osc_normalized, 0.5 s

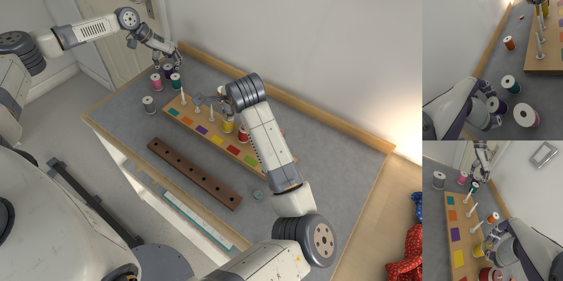R 572 10 110, 3 1 -100, 71 71 3, 17, tips 15 30 124, 24 62 126, 6 62 126, -10 43 56, -22 41 51. L 652 361 57, 0 0 -100, -71 70 1, 43, tips 15 -18 125, 24 -76 125, 7 -76 125, -10 -41 65, -21 -39 59. Camera 167 -262 672, 43 37 -82, 63 -78 -2

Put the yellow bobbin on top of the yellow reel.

[-0.001, 0.001, -0.013, 0.000, 0.000, 0.000, 0.95, 0.002, -0.059, 0.016, 0.003, 0.024, 0.007, 0.005, 0.024, 0.011, 0.000, 0.000, 0.000, 0.000, 0.000, 0.000, 0.000, -0.001, -0.002, 0.000, 0.000, 0.000, 0.29, 0.000, -0.031, 0.000, 0.000, 0.030, 0.000, 0.000, 0.031, 0.000, 0.000, 0.000, 0.000, 0.000, 0.000, 0.000]
